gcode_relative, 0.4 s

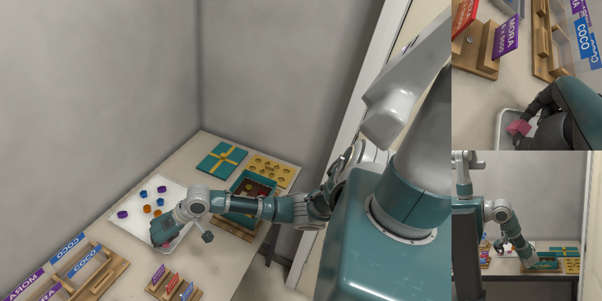R 529 -124 827, 25 -18 -95, 56 83 -1, 7, tips 15 30 124, 16 61 125, 7 44 71, -10 40 62, -21 39 57. Base. Camera 170 287 1628, 29 -72 -63, -92 -40 4

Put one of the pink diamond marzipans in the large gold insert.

G91 G1 X-5.7 Y-39.2 Z59.2 A0.1 B0.0 C-9.4 S0.0
M100 (index) 0.0 -1.0 0.3
M100 (middle) 0.1 0.1 -2.9
M100 (ring) 0.0 0.5 -1.2
M100 (little) -0.7 0.6 -2.7
